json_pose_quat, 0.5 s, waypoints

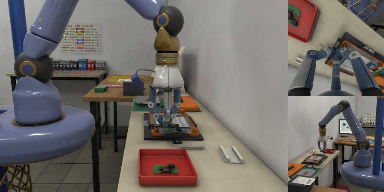R 463 -135 861, 0 0 -100, -1 100 0, 1, tips 0 -13 145, 6 3 146, -6 3 146. Base. Camera 398 -673 1047, 1 98 -22, 100 -1 1
{"arm": {"position": [0.463, -0.135, 0.861], "rotation": [0.000, -0.006, 1.000, -0.001], "gripper": 0.001, "thumb": [0.000, -0.013, 0.145], "index": [0.006, 0.003, 0.146], "middle": [-0.006, 0.003, 0.146]}, "base": [0.000, 0.000, 0.000]}

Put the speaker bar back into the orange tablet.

{"arm": {"position": [0.496, -0.101, 0.844], "rotation": [0.001, -0.002, 1.000, 0.000], "gripper": 0.000, "thumb": [0.000, -0.008, 0.143], "index": [-0.005, -0.003, 0.140], "middle": [0.005, -0.002, 0.140]}}
